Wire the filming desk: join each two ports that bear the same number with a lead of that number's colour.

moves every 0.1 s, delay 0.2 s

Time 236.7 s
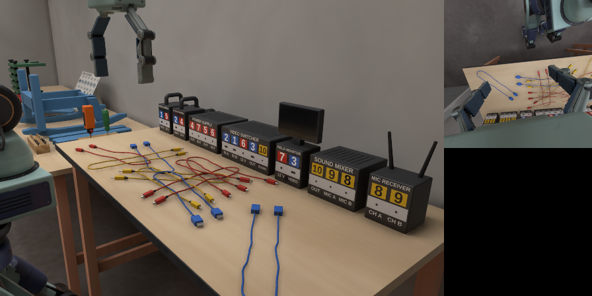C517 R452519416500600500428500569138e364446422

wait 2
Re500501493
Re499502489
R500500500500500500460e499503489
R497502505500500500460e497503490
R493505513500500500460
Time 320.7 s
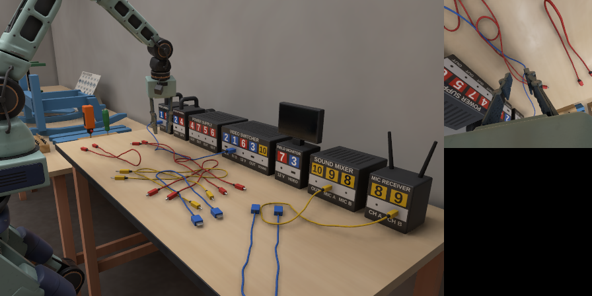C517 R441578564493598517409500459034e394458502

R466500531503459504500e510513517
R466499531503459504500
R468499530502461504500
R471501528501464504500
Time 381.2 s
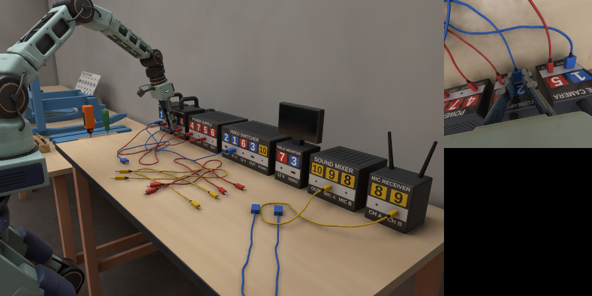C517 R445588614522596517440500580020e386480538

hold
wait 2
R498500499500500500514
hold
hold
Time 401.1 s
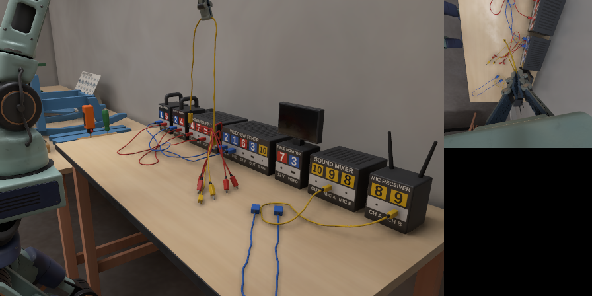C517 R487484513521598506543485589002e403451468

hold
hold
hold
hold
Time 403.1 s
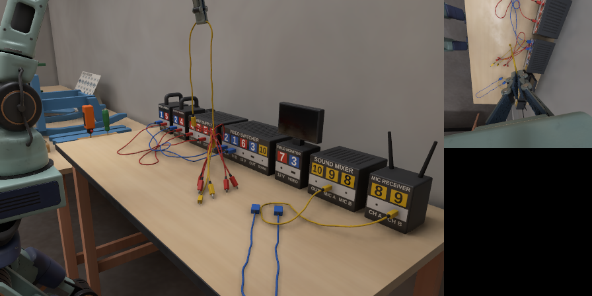C517 R482488513515599503544490589002e402451468

R466524503496500505500
R467524502495500507500
R471522503495500507500
R475519502495500506500
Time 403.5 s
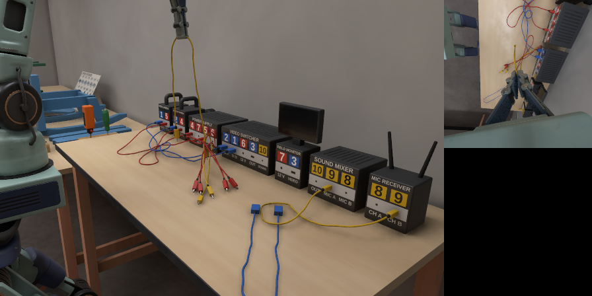C517 R468499514509600498544498590002e395448463

R487516504498500503500
R501514506501500499500
R519514510505500495500
R532517514507500492500
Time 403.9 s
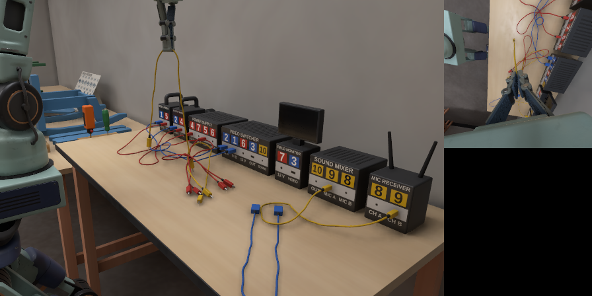C517 R460507516503600493544505590002e393447462

R538519515505500494500e509506516
R536517514e515510526
R527513512
R517508507
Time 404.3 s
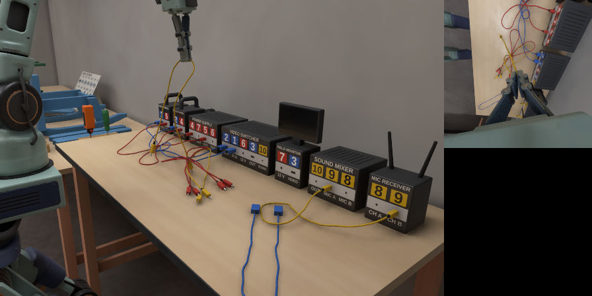C517 R473514521510599500544496590002e396449466

R507503502
hold
hold
hold
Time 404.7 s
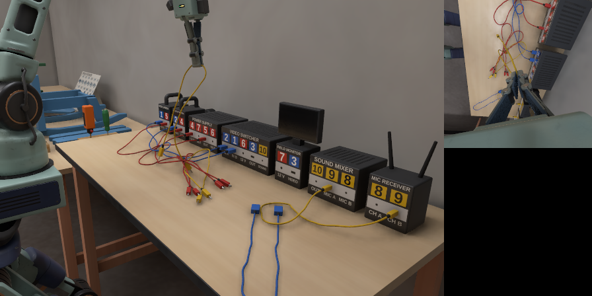C517 R479518524511599500544495590002e400452473

hold
hold
hold
hold
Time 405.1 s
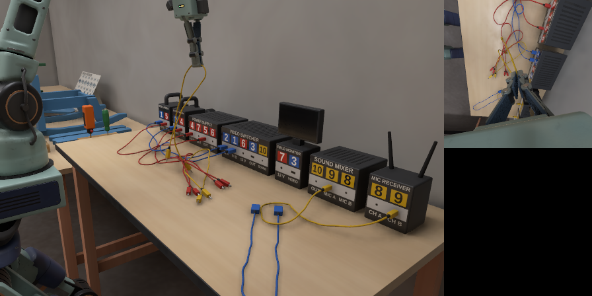C517 R479517524511599500544495590002e400452473

hold
hold
hold
hold
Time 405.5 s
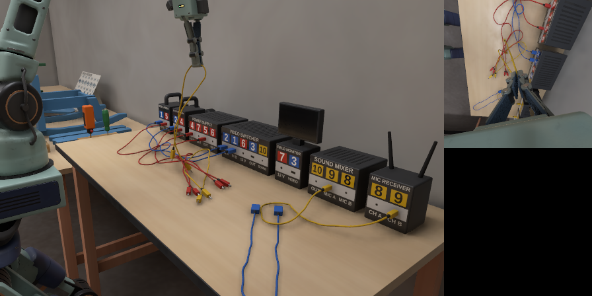C517 R479517524511599500544495590002e400452473

hold
R496492498
R490483495
R481470491501500499500
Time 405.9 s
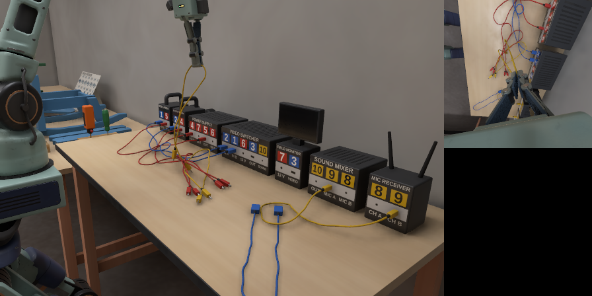C517 R479517524511599500544495590002e400452473

R473462487500500500500
R466467484497500504500
R462479483493500508500
R461490483492500510500
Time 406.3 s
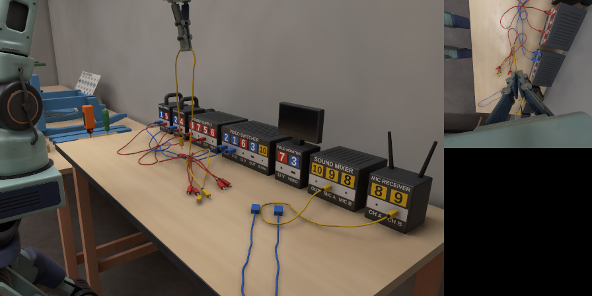C517 R470504519511599501544495590002e395449466

R463496483492500508500
R470500486495500506500
R478501491497501503500
R491500496
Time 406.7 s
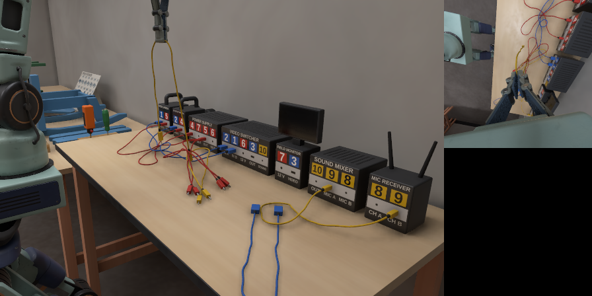C517 R455500513501600491544508590002e391447460

R503500500500500500500
R516501504
R525500508502500499500
R532502511505500495500
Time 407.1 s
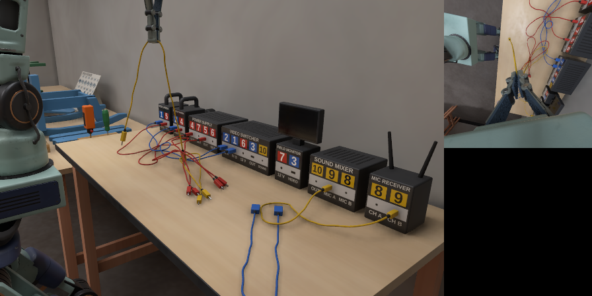C517 R451500511498599489544511589002e390446458

R536504511507500492500
R538510510507500491500
R538516512506500492500
R538523512504500495500
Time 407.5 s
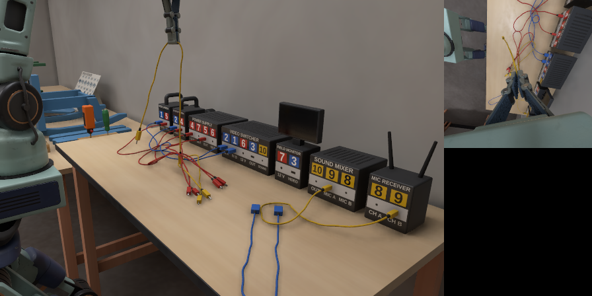C517 R466501515505600496544501590002e394448464

R537527512
R534527511500499500500
R529523509
R520516506
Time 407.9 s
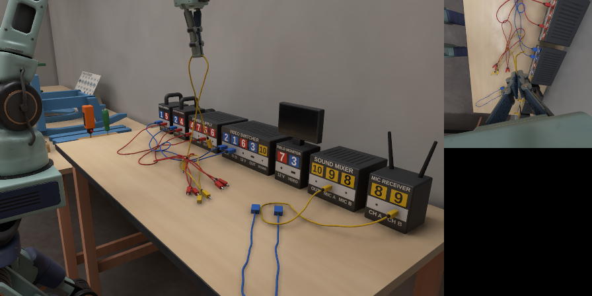C517 R482512520510599500544495590002e400451470

R511509503500500499500
R505504501
hold
R500500500
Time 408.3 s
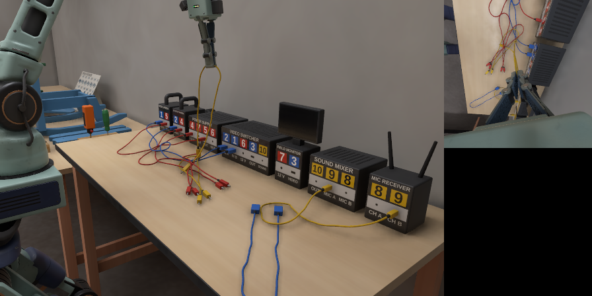C517 R490518522510599500544496590002e408456477

hold
hold
hold
hold
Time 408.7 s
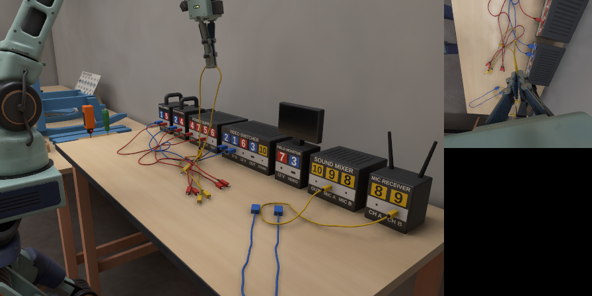C517 R490518522511599500544496590002e408456477

hold
hold
hold
R495500499
R488499498
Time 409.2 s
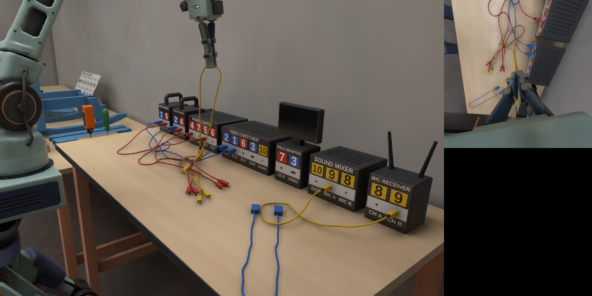C517 R490518522511599500544496590002e408456477

R478495495
R469491493
R461483491501500500500
R458475491
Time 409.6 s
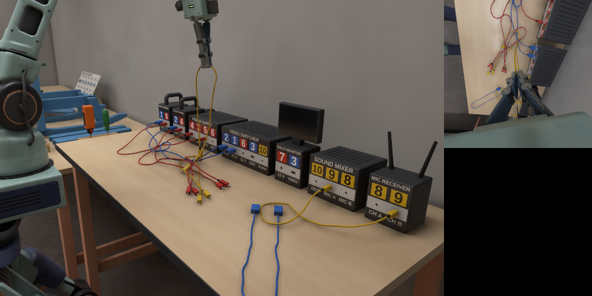C517 R485518521511599500544495590002e403453474

R464472492498500503500
R474474495496501505500
R486481498
R494488499498500502500
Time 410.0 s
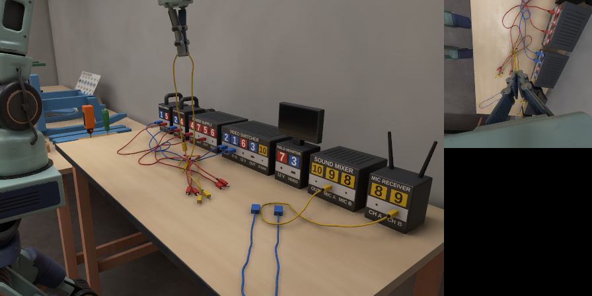C517 R469509518511599501543494590002e393447462

R499494503500500501500
R501499509501500499500
R502500516503500497500
R503499524504500496500
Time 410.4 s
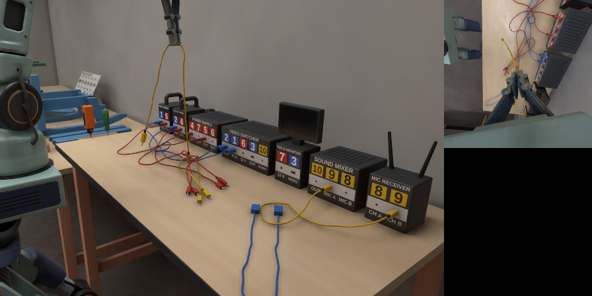C517 R464502518507600498544499590002e393448463

R504497530503500497500
R503494534
R503488536501500499500
R504482534502500499500
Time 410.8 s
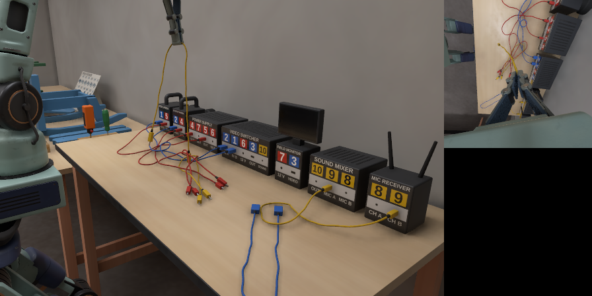C517 R465501527511599501544494589002e395449467

R503478529506499496500
R503475523509499493500
R501475514510500493500
R501479508508500494500
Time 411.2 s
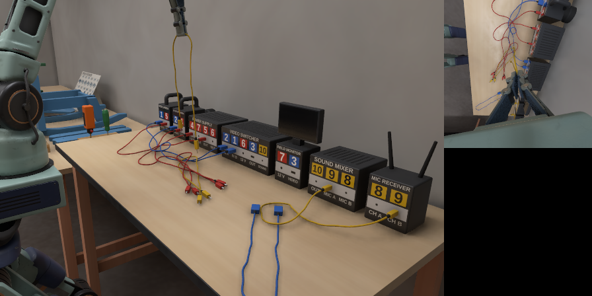C517 R467494542514599505544489589002e400454478

R501487503505500496500
R500491501503500498500
R501496500501500499500
hold
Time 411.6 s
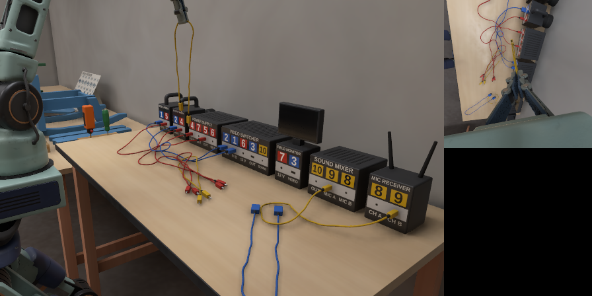C517 R467485546523596516542475587002e397452475

R500500500
hold
hold
hold
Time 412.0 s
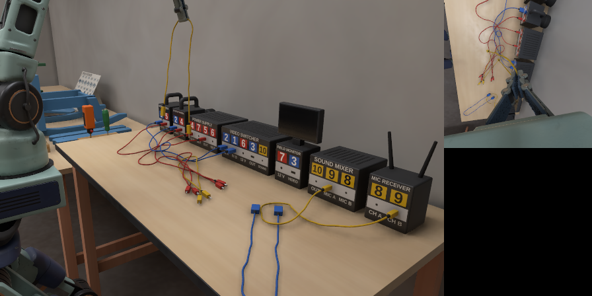C517 R468484546523596517542474587002e397452474

hold
hold
hold
hold
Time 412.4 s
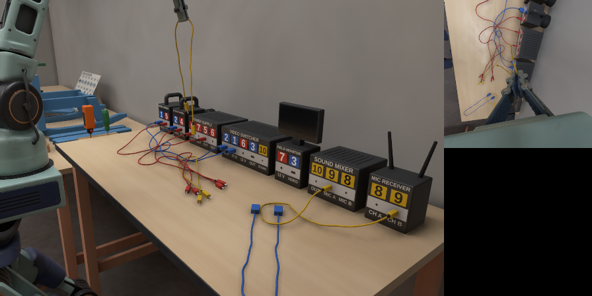C517 R467484546523596517542474587002e397452474

hold
hold
hold
hold
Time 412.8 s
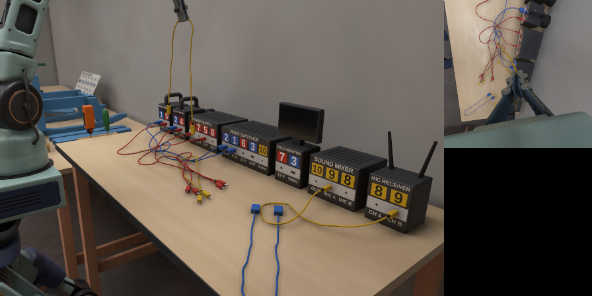C517 R467484546523596517542474587002e397452474

hold
hold
hold
hold
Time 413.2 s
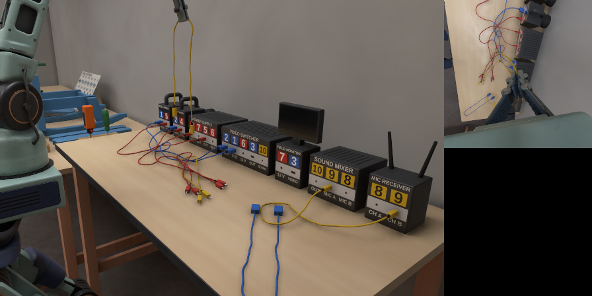C517 R467484546523596517542474587002e397452474

hold
hold
hold
hold
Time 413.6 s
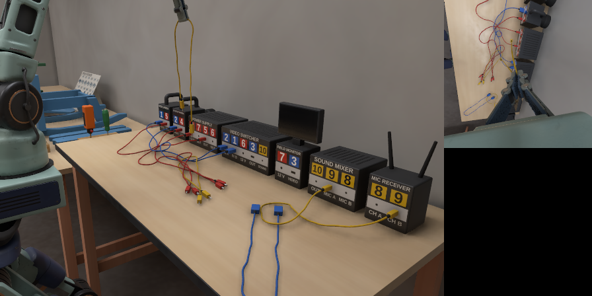C517 R467484546523596517542474587002e397452474

hold
hold
hold
hold
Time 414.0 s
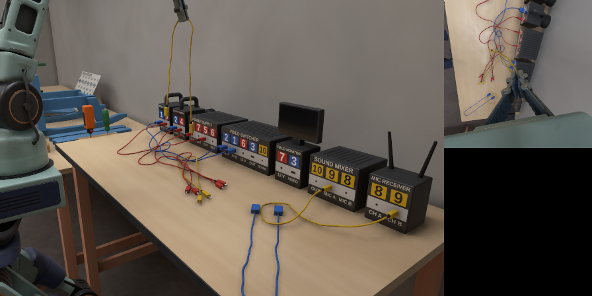C517 R467484546523596517542474587002e397452474

hold
hold
hold
hold
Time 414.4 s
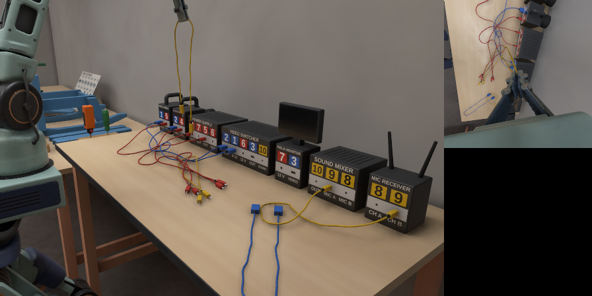C517 R467484546523596517542474587002e397452474

hold
hold
hold
hold
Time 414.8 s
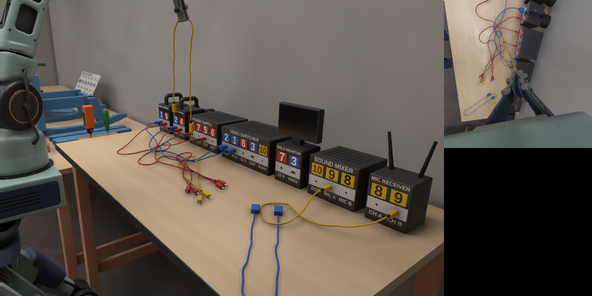C517 R467484546523596517542474587002e397452474

hold
hold
hold
hold
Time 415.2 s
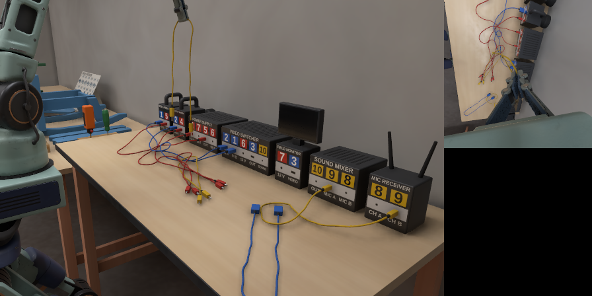C517 R467484546523596517542474587002e397452474

hold
hold
hold
hold
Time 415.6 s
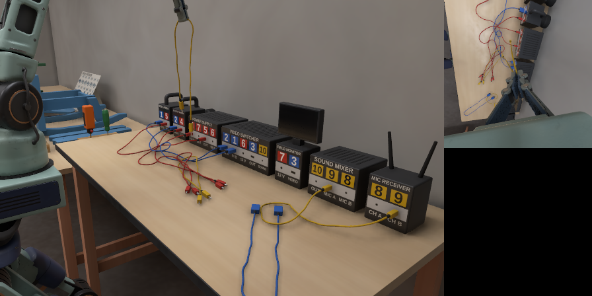C517 R467484546523596517542474587002e397452474

hold
hold
hold
hold
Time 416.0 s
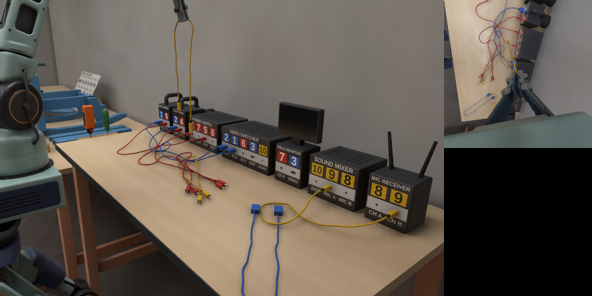C517 R467484546523596517542474587002e397452474

hold
hold
hold
hold
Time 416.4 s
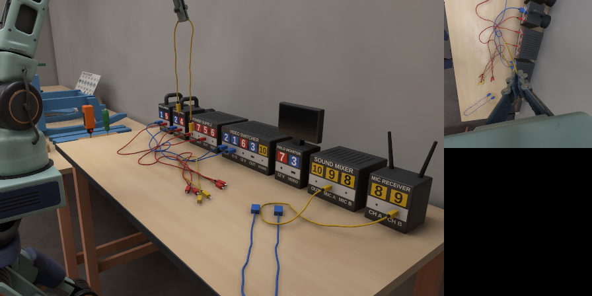C517 R467484546523596517542474587002e397452474

hold
hold
hold
hold
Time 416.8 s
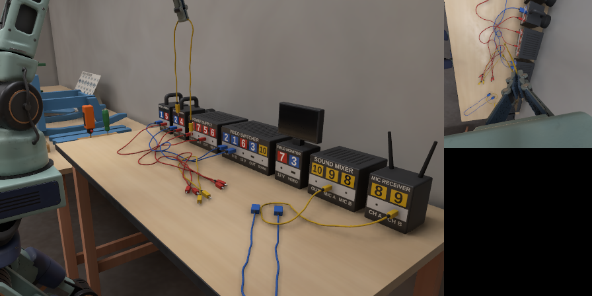C517 R467484546523596517542474587002e397452474

hold
hold
hold
hold
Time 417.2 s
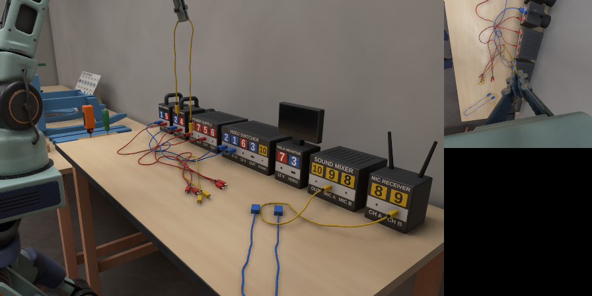C517 R467484546523596517542474587002e397452474

hold
hold
R501500498499499500500
R504500495499498500500
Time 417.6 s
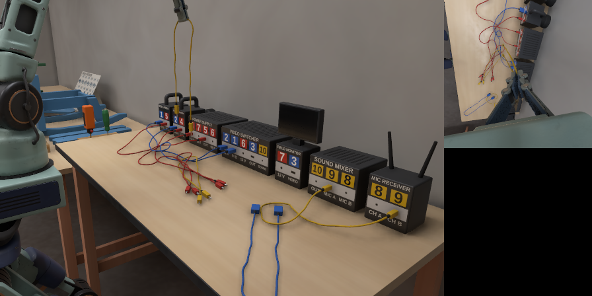C517 R467484546523596517542474587002e397452474

R507500489498497500500
R510500484497495500500
R514500478496493500500
R518500473495491500500
